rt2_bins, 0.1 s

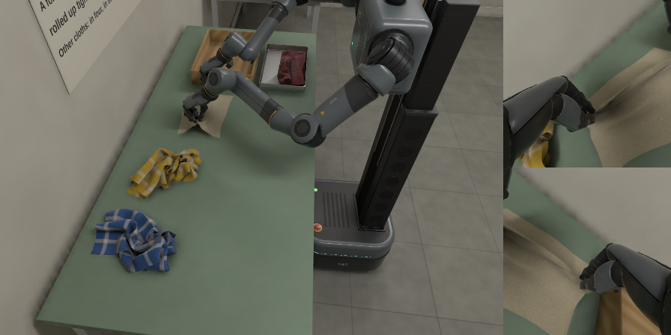R 657 -135 57, 0 0 -100, 100 -8 0, 0, tips 16 40 125, 24 53 126, 6 52 125, -14 42 56. L 676 76 59, 1 0 -100, -100 7 -1, 0, tips 16 -36 124, 24 -51 125, 6 -53 125, -14 -43 56. Base. Camera 391 1151 963, 5 -68 -73, -100 -8 1

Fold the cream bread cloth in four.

0 128 128 130 128 126 128 255 128 128 128 128 128 128 128 128 128 128 128 128 128 128 130 128 126 128 255 128 128 128 128 128 128 128 128 128 128 128 128 128 128 128
